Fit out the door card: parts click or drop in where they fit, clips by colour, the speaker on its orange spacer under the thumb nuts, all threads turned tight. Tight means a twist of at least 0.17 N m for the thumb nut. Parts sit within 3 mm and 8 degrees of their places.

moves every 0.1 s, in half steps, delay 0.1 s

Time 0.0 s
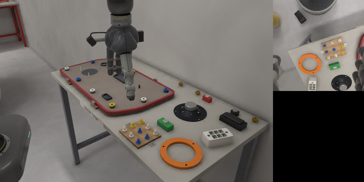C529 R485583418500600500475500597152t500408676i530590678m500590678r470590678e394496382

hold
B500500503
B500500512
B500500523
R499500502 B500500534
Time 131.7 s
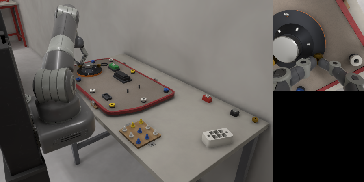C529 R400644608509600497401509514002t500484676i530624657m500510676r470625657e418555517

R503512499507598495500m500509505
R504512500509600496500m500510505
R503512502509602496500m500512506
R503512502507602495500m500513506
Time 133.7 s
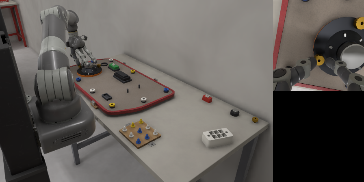C529 R400644608508600496577491436019t500484676i530624657m500527682r470625657e404556515

R500498500m500490497
Rm500491497
Rm500493498
Rm500496498
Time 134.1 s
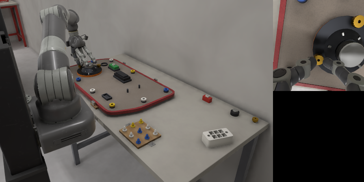C529 R401643608507600496575492434011t500484676i530624657m500518680r470625657e404555514

hold
Rm500499499
hold
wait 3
R501500498497456501500
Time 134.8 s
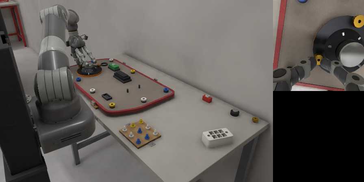C529 R400643608507600496575492435006t500484676i530624657m500514678r470625657e404555514

R501500498492414502500
R502498501491402504500
R502500501493402505500
R499500497493404505500
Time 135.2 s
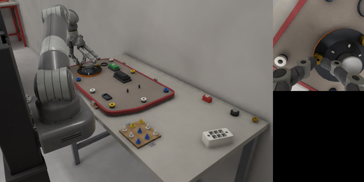C529 R401643608508600496598491482006t500484676i530624657m500514678r470625657e406556515

R499498497492404502500
R500498500492404502500
R500500500491404504500
R500500500491404504500
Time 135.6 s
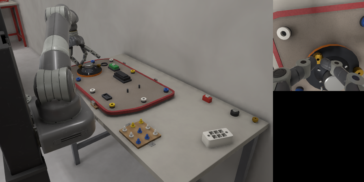C529 R401643608509600496584495554006t500484676i530624657m500514678r470625657e409555515

R500500500493404505500
R501500498493404505500
R501500498492404502500
R500500500492402502500
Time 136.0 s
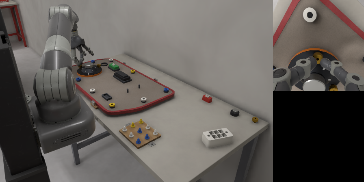C529 R401643608508600496524502597006t500484676i530624657m500514678r470625657e412555516

R500500500491402504500
R501498498491404504500
R501498498494404503500
R500500500494404503500m500499500
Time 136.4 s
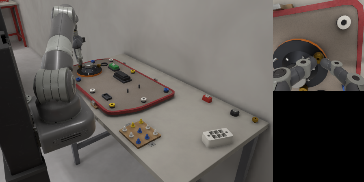C529 R401643608509600496450508586007t500484676i530624657m500514678r470625657e415555516

R500500500491404504500
R500500500491404504500
R500500500492404502500
R501500498492404502500
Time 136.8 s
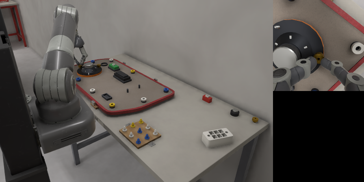C529 R400643608508600497404509527007t500484676i530624657m500515678r470625657e418555516

R501500498492404502500
R503500499491402504500
R503500499491404504500e519508504
R500500500494408503500m500497499
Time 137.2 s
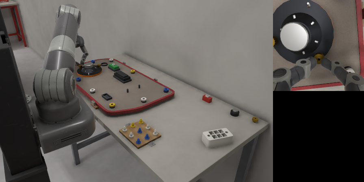C529 R400643608508600497412506453008t500484676i530624657m500515679r470625657e420555517

R502508501496444502500
R500514500500490500500
R502512501504538498500m500497499
R503510502506578497500m500497500
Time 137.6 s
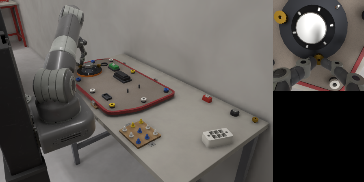C529 R400644608508600497439502421007t500484676i530624657m500514678r470625657e422556517

R502510504507594495500
R503510502507598495500
R503510502507598495500
R504510500509598496500
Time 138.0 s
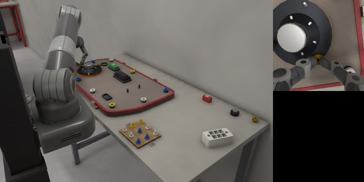C529 R400644608508600497404507475005t500484676i530624657m500513677r470625657e420556517

R504510500509598496500
R504510500507598495500m500499501
R504510500507598495500
R505510499507600495500m500500502e495504501
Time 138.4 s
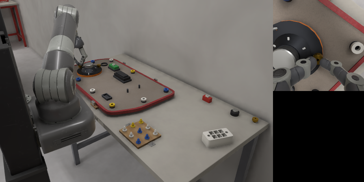C529 R400644608508600497412509548005t500484676i530624657m500512677r470625657e417555517

R506510497507602495500
R505510499507602495500
R502512497506602497500m500501501
R502510497506602497500
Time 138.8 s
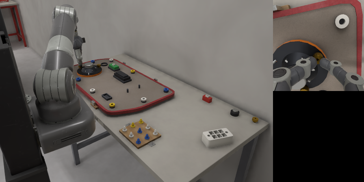C529 R400644609509600497471506595004t500484676i530624657m500512678r470625657e415556516

R502510497506602497500m500502501
R501510498507604495500m500502501
R499510497507602495500
R498510499509602496500m500503501
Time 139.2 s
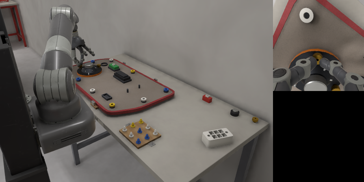C529 R401644609509600496547499588004t500485676i530624657m500512678r470625657e412556516

R498510499509602496500
R497510501508602498500
R499510502508602498500
R499510502507602495500
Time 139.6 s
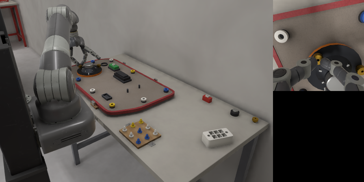C529 R401644608508600496595494529005t500486675i530624657m500514678r470625657e410555515

R499510502507602495500t500497501
R499510502509602496500
R502504501506582497500t500496502
R502496501504548498500t500496502
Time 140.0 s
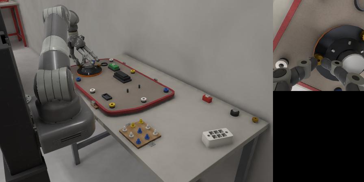C529 R400644608508600496588492453006t500486675i530624657m500515679r470625657e406555515

R500494500501520498500
Rm500499499
R500498500500502500500t500501500
Rt500501499
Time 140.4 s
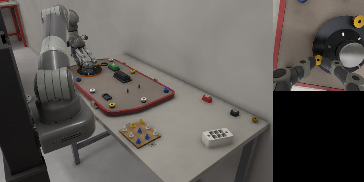C529 R401643608508600496576491435009t500483677i530624657m500515679r470625657e405556515

Rt500502499
R498500499500476500500
R498500499496436502500
R500498500494410503500
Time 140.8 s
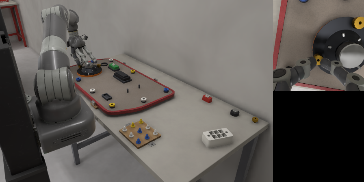C529 R401643608508600496580491441007t500484676i530624657m500514678r470625657e405555515

R502498501491402504500
R501498498491402504500
R500500500491404504500
R501500498492404502500
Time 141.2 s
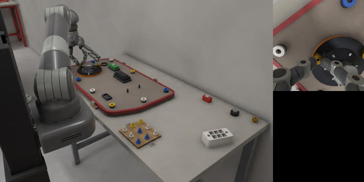C529 R401643608508600496599492510006t500484676i530624657m500514678r470625657e408555515

R501500498493404505500
R500500500493404505500
R502500501492404502500
R500500500492404502500
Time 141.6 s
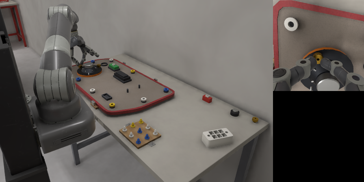C529 R401643608508600496565498576006t500484676i530624657m500514678r470625657e411555516

R498498499491404504500
R501498498491404504500
R501500498491404504500
R501500498491404504500
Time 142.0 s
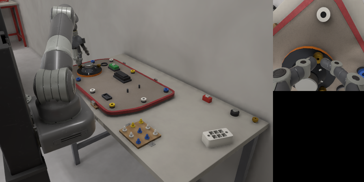C529 R401643608509600496495504600006t500484676i530624657m500514678r470625657e414555516

R501500498494404503500
R500500500494402503500
R500500500492402502500m500499500
R502500501492404502500
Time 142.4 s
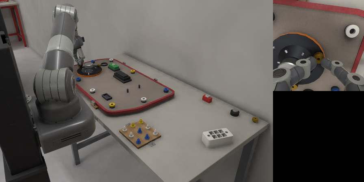C529 R400643608509600497427509568007t500484676i530624657m500515678r470625657e417555516

R500500500491404504500
R501500498491404504500
R501500498492404502500
R501500498492404502500m500498499
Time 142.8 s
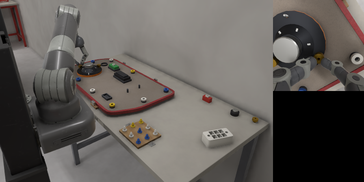C529 R400643608508600497400508499008t500484676i530624657m500515679r470625657e419555517

R501500498491404504500m500497499e520508505
R502500501491404504500
R502504501494424503500m500499500
R498510499497466501500
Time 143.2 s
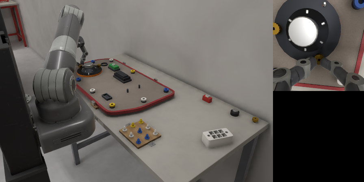C529 R401643608508600497428503430006t500484676i530624657m500513678r470625657e423556517

R500514500501514498500m500501501
R502514501505560499500m500503502
R502514501506588497500
R502512501507596495500m500504503
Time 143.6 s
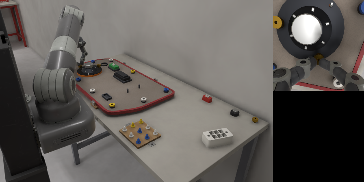C529 R400644608508600497425504434003t500484676i530624657m500511676r470625657e423556517

R502512501507598495500m500505503
R502512501507598495500m500506503
R502512501507600495500m500507504
R502512501507598495500m500508504e496504500
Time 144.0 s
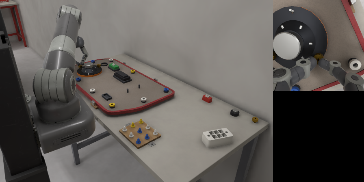C529 R400644608508600497400508502002t500484676i530624657m500510676r470625657e420556517

R503512499507598495500m500509505
R503512499509598496500m500511505
R502512501509598496500m500511505
R502512501506600497500m500513506
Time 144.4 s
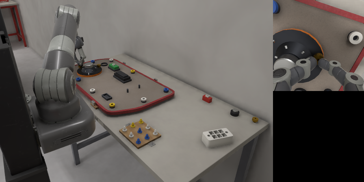C529 R400644608509600497429509570001t500484676i530624657m500509676r470625657e418555517

R502512501506600497500
R502512501507602495500m500515506
R503512499507604495500m500516506
R502512501509602496500m500517506
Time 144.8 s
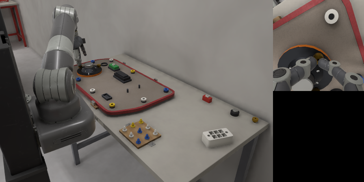C529 R400644608509600496498504600001t500484676i530624657m500509676r470625657e415556517

R502512501509602496500
R502512501507602495500m500518507
R502512501507602495500m500519507
R503512502507602495500m500520507
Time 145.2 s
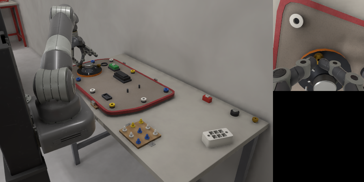C529 R400644608508600496569497572002t500484676i530624657m500510677r470625657e413555516

R505512503507602495500
R505512503507602495500m500520506
R506512501509602496500m500520506
R506512501509602496500m500520506
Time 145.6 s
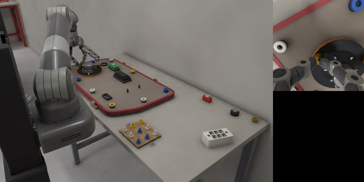C529 R400644608508600496600492502004t500484676i530624657m500512678r470625657e409555516

R507512499506600497500
R505506499504570498500
R502500497501534498500
R501494498501514498500m500501500
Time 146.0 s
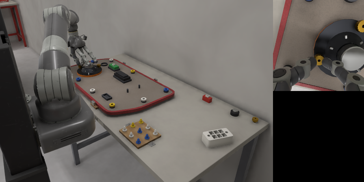C529 R401644608508600496579491439016t500484676i530624657m500523682r470625657e407555515

Rm500494498
Rm500491497
R498500499m500490496
Rm500492497
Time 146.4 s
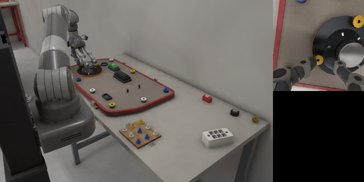C529 R401643608508600496575491434015t500484676i530624657m500522681r470625657e406555515

Rm500494498
hold
hold
R500500500496456502500
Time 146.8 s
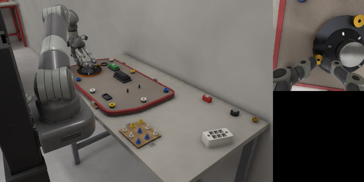C529 R400643608508600496575491434007t500484676i530624657m500514678r470625657e406555515

R500500500494414503500
R504500500493402505500
R502498501491402504500
R500498500492404502500
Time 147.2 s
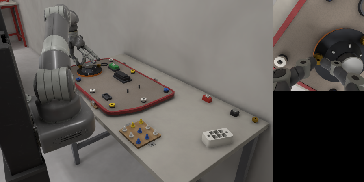C529 R401644608508600496598491481006t500484676i530624657m500514678r470625657e408555515

R498500499491404504500
R501500498491404504500
R503500499493404505500
R501500498493404505500
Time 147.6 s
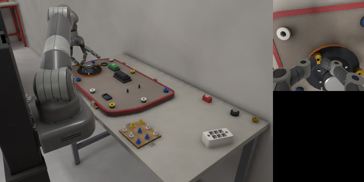C529 R401643608509600495584495554006t500484676i530624657m500514678r470625657e411555516

R498500499492404502500
R500500500492402502500
R500500500491404504500e518504501
R501498498491404504500
